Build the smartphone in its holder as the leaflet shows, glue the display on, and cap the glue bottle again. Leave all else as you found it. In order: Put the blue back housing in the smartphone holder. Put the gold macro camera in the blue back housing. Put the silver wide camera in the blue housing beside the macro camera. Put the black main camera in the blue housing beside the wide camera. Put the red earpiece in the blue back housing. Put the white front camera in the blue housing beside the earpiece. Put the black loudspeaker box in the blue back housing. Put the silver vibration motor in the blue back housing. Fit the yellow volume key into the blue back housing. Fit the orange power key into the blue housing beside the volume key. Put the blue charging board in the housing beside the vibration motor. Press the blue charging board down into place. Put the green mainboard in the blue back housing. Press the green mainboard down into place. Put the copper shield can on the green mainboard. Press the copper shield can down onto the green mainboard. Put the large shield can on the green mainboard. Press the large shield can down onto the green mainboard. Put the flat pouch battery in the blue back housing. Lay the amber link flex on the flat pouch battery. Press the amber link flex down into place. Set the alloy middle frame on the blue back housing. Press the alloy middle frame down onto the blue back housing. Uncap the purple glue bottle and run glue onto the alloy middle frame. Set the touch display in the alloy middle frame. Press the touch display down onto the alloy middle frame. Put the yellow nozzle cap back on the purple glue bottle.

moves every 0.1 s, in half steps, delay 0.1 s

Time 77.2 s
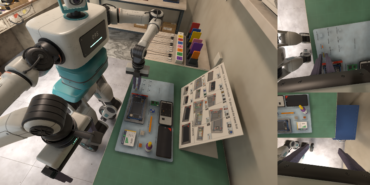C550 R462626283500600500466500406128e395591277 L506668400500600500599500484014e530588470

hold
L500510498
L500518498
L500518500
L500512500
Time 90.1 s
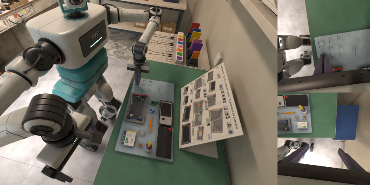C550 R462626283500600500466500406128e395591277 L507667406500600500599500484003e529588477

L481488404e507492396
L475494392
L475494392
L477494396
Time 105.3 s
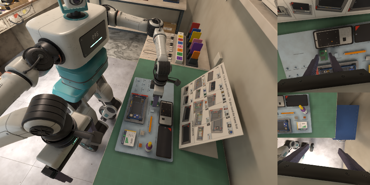C550 R462626283500600500466500406128e395591277 L535671373500600500484500401044e528593448

hold
L500502500
L500500500500500500487
hold
hold
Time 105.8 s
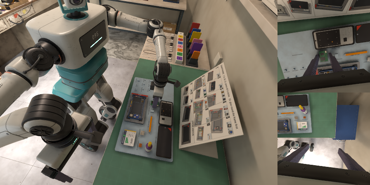C550 R462626283500600500466500406128e395591277 L535672373500600500484500401044e528593448

hold
hold
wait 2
L500500502500500500497
hold
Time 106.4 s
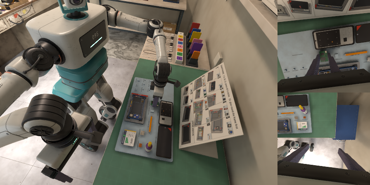C550 R462626283500600500466500406128e395591277 L535672373500600500484500401033e528593448

L500500500
hold
hold
L500494500
L498486500
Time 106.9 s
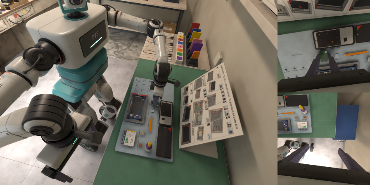C550 R462626283500600500466500406128e395591277 L535672373500600500484500401033e528593448

L488476502
L474470504
L444476510
L416486513
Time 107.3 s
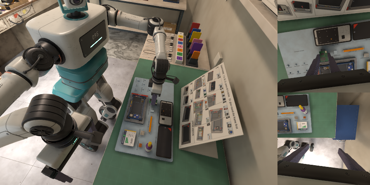C550 R462626282500600500466500406128e395591277 L528666374500600499484499401033e528590449

L410492515
L418494515
L438502512
L458510506
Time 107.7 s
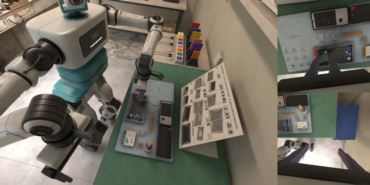C550 R462626283500600500466500406128e395591277 L511665377501600499484500401033e529589450

L478514502
L492514502502500502500
hold
hold
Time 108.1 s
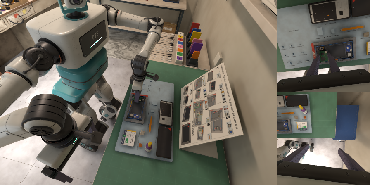C550 R462626283500600500466500406128e395591277 L508668378500600500484500401033e528591449

L500500500
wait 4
L500502498
L500504498
L500506500
L500506500500500500503
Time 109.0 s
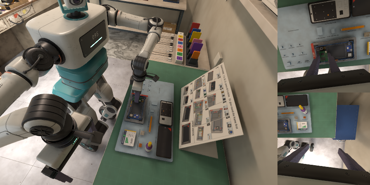C550 R462626282500600500466500406128e395591277 L508668377500600500484500401033e528591449

hold
hold
hold
hold
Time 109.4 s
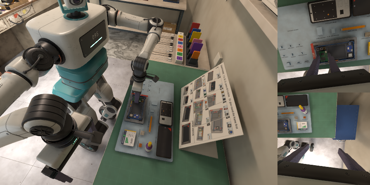C550 R462626282500600500466500406128e395591277 L508669377500600500484500401036e528591449

hold
hold
L500496500
L500492500
hold
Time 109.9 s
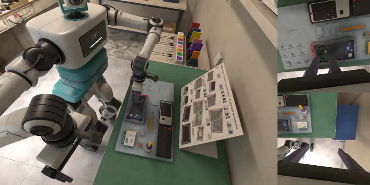C550 R462626283500600500466500406128e395591277 L508668377500600500484500401036e528591449

L500496502
L500498502500500500464
hold
hold
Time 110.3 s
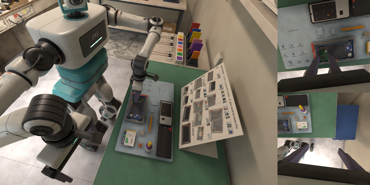C550 R462626283500600500466500406128e395591277 L508668378500600500484500401021e528591449

hold
hold
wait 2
L500504500
L500508500
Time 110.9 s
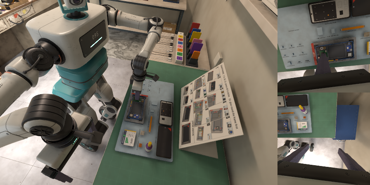C550 R462626283500600500466500406128e395591277 L508668378500600500484500401000e528591449

L500508500
L500506498
L500508498
L500508500
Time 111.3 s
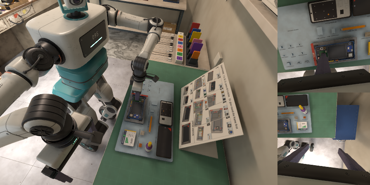C550 R462626283500600500466500406128e395591277 L508669377500600500484500401000e528591449

L500508500
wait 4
L500500500
L500488502
L500466512500496500500
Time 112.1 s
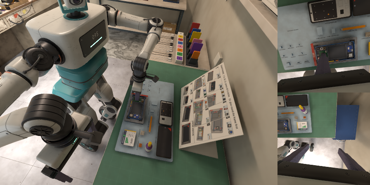C550 R462626282500600500466500406128e395591277 L508669378500600500484500401000e528591449

L502446528500490500500
L504434554500482500500e510456556
L505426576500476500500
L507424586500474500500
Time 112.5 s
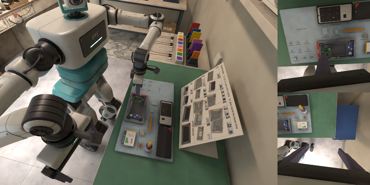C550 R462626282500600500466500406128e395591277 L509657386500600500494500400000e530582461

L507422586500472502500
L505422586502472502500
L505422588502472500500
L505422588502472500500
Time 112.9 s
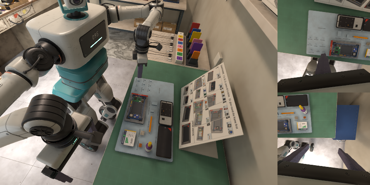C550 R462626283500600500466500406128e395591277 L510640405500600499515499401000e528575481

L505424588502472502500
L507426584502474502500e465470582
L505430580502476502500
L504448564502480502500
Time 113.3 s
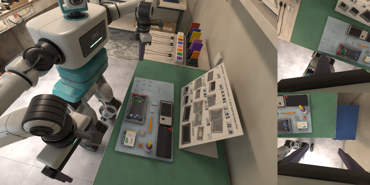C550 R462626283500600500466500406128e395591277 L511623424500600499535499406000e520569500

L504470546504484500500
L502492526
L500508510
hold
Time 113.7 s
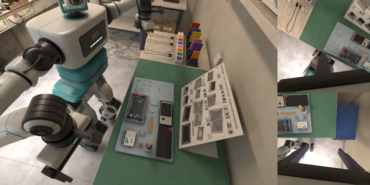C550 R462626282500600500466500406128e395591277 L511618432500600500543500410000e517569505

L500504500
hold
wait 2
R502502502
R508506504502500500500
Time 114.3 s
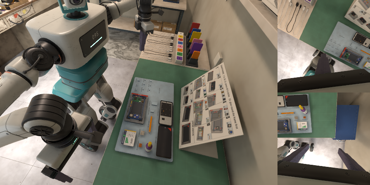C550 R462626283500600500466500406128e395591277 L511619433500600500543500410000e517569505

R516512508506498498500e508504498
R526518514508498498500e512502496
R532522520508498498500
R540526526510496496500e526514496
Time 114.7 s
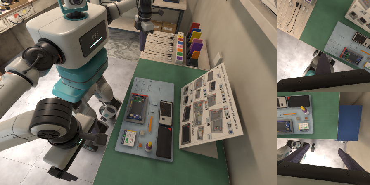C550 R465628284501600504467504406128e397592276 L511619433500600500543500410000e517569505

R546532530512494496500e528510496
R554534534512494496500e536510496
R560534540512494496500e546514498
R562536546510494498500e550510498
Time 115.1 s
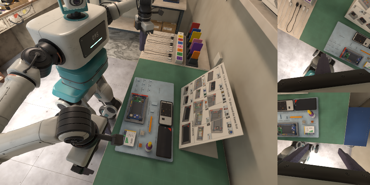C550 R475635291502599512470512405128e404595276 L511619433500600500543500410000e517569505

R562536548508492498500e550502498
R562532548506492498500e554498500
R560532546504492498500e556490502
R558532544502492500500e558486504
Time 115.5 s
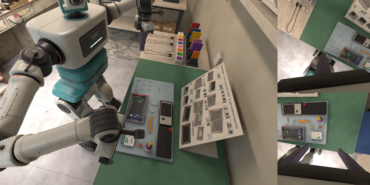C550 R491644303502598519477519405128e420596276 L511619433500600500543500410000e517569505

R554530538498492500500e558480506
R550528532494494500500e550470506
R544526524492494500500e548466508
R540522516492494500500e546468510
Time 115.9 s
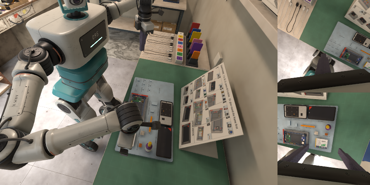C550 R502650311500599517482516403128e432590278 L511619433500600500543500410000e517569505

R534520508490496500500e540468512 Le500498500
R530518500488498498500e534468512
R526514494488498498500e530466512
R522510492488498498500e522470510
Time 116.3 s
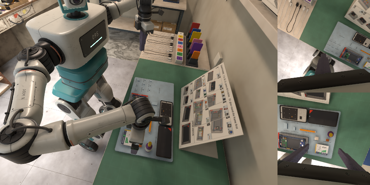C550 R509655313499600509485508402128e440583281 L511619433500600500543500410000e517569505

R518506490488498498500e520476510
R512504490490500500500e514480508
R508502490494500500500e510484506
R506500494e506488504
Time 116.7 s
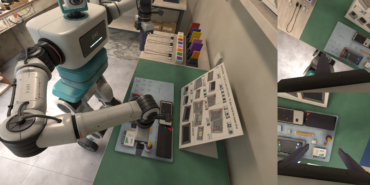C550 R513656311500600501485501401128e444578283 L511619433500600500543500410000e517569505

Re504498502
hold
hold
hold
